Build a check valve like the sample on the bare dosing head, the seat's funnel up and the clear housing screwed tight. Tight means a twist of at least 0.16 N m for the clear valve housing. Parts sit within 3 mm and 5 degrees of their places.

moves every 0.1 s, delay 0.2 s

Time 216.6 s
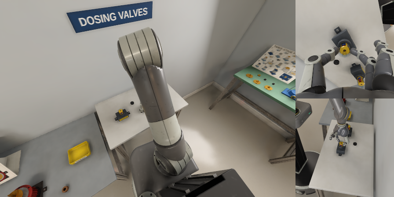C553 R497686383499600500490500400033t500470675i530595677m500527677r470595676e496544315

hold
R500501499t500507498m500490497
Rt500499500m500499500
Rt500498500m500501500e493503499
R500501500499496500500t500498500m500503500
R500501500500477499500t500497500m500504500
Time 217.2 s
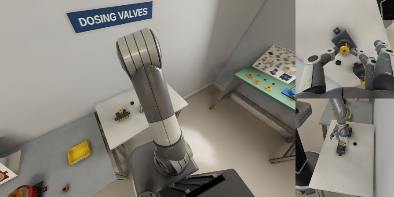C553 R497686382500600500487500401035t500469675i530595677m500527677r470595676e495544315

R500501500500457500500t500497500m500504500
R501500500500449500500t500497500
R501499500500448500500i500515492m500502500r500514493
R500499500500448500500i500519489m500502500r500520489
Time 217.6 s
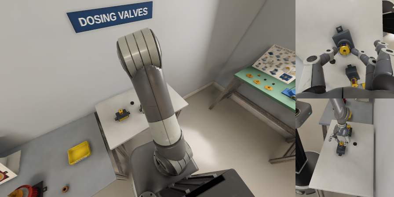C553 R497687382500600500522500402042t500466676i530595677m500531677r470595676e496544316

R500500501500449500500i500519489r500522486
R500500501500449500500t500499500i500516489r500515489
R500500501500449501500i500511491r500511491
R500500500500449501500i500507494
